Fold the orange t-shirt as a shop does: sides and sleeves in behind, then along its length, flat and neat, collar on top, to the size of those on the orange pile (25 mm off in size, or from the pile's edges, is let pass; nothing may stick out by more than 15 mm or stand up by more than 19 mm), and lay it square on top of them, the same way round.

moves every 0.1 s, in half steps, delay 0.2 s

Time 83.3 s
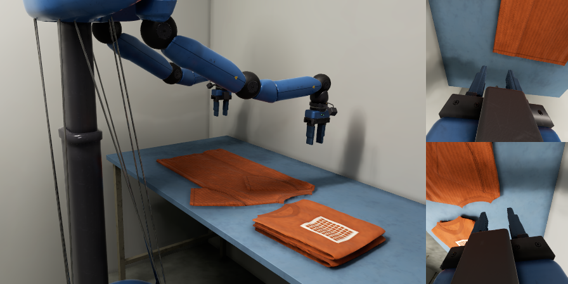C515 R602610659497600498582504557045e531550628 L512610790497600498417496444045e455552737

R488498495502500498500 L492498494502500498500
R475498489 L486498491
R461500484504500496500 L477500485502500496500
R449500483506500494500 L471500479504500494500
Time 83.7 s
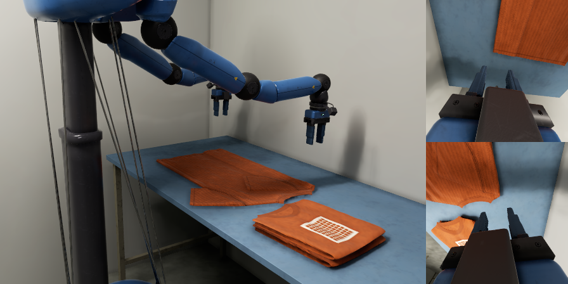C515 R600610658498600499582503557045e528555627 L511610789498600499417497444045e453555736

R435504477506500492500 L463504474506500494500
R429504474506500492503 L459504472506500494500
R424508472506500492500 L454506470504500494500
R424510472506500492500 L454508470504500492500
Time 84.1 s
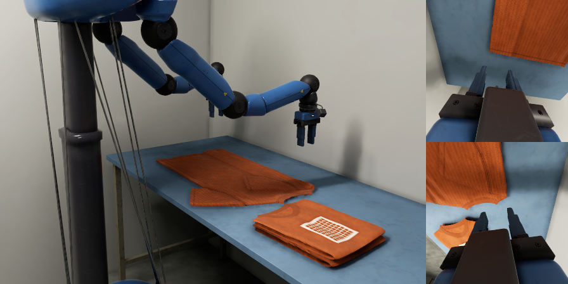C515 R589611654503600503582496557045e513573620 L504611784502600502417503444045e444569729

R425510474506500492500 L456510470506500492500
R425512474506500492500 L456512470506500494500
R424514472506500492500 L456514470504500494500
R426514472508500492500 L456514468504500492500
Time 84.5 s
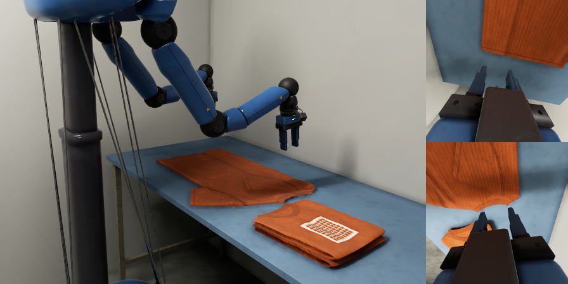C515 R572613648511599507582487556048e495586613 L494613778508599506418510444045e433580720

R427514474508500492500 L456514468506500492500
R427514474506502492500 L456514470506500494500
R427514474504500494500 L456514470504500496500
R424516472502500496500 L454516468502500496500
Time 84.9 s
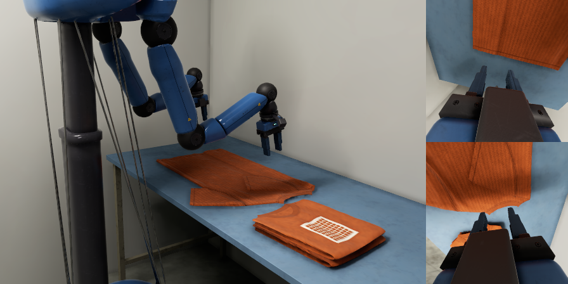C515 R555616642518598513581478555048e476593604 L485616771514598510419517444045e423588711

R426520472498500502500 L454520468498500500500
R424522472496500506500 L454522468496500506500
R424526472494500508500 L454524468496500508500
R426528472495500510500 L454526468496500506500
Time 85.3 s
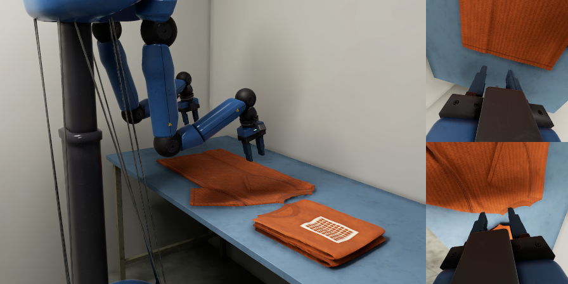C515 R538620636519597513580477555048e459595596 L474620764516598511419519445045e414592702

R427530474495500510500 L454530468494500506500
R427532474494500508500 L454532468494500506500
R426534472494500506500 L454534468496500506500
R428534472494500506500 L454534468496500506500
